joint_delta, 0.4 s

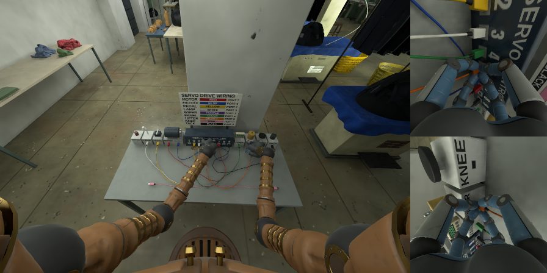R joints 11 7 5 86 15 -51 -154, 776 -373 55, 71 2 -71, -49 74 -47, 13, tips 0 -15 174, 16 -4 175, -4 18 175, -10 0 172. L joints -15 15 -15 77 -19 -51 -99, 788 -33 54, 71 -7 -70, 53 70 47, 11, tips 0 13 174, 18 4 176, -4 -17 176, -10 0 173. Torso joints 533. Base. Head 0 50. Camera 112 -2 973, 64 0 -77, 0 -100 0

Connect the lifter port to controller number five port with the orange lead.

R507472500469607654422487t500508495i481504488m504481488r512500492 L491472505470364639629489t500491495i477495487m504523487r515501491 B500500500
